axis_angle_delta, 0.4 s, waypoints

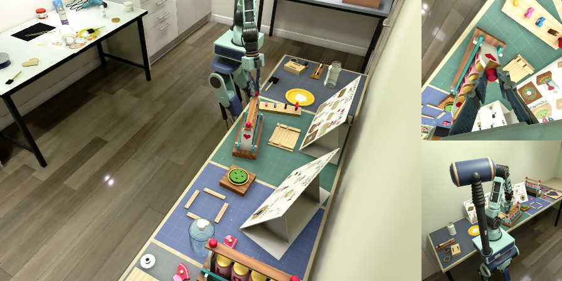R 275 -364 213, 27 -15 -95, 49 87 0, 23. Base. Camera 722 -1629 1141, -35 62 -70, 87 49 1

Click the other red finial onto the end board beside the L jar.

position: 0.0 0.2 -0.1; rotation: 0.66 0.74 -0.09 0.7; gripper: 3.8
base: 0.0 0.0 0.0
